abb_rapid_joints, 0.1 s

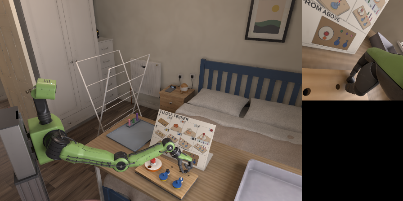R joints 60 24 47 -71 -5, 707 -459 43, -8 -25 -97, 96 -29 0, 10, tips 15 29 125, 16 65 125, 6 44 74, -10 40 67. Torso joints 576. Base. Camera 32 -1176 995, 47 77 -44, 85 -53 -2
MoveAbsJ [59.5,23.9,47.0,-70.8,-5.2], vmax, fine, tool0;
g_MoveTo 10.1;
Set_thumb [15.4,29.2,124.5];
Set_index [15.6,64.9,125.2];
Set_middle [6.1,43.7,74.3];
Set_ring [-9.8,40.2,66.6];
Set_torso [576.5];
Set_base [0.0,0.0,0.0];

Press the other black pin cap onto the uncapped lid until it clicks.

MoveAbsJ [58.6,23.6,48.7,-70.4,-10.4], vmax, fine, tool0;
Set_thumb [15.2,29.2,124.5];
Set_index [15.3,65.4,125.1];
Set_middle [5.7,44.0,74.0];
Set_ring [-9.8,40.2,66.7];
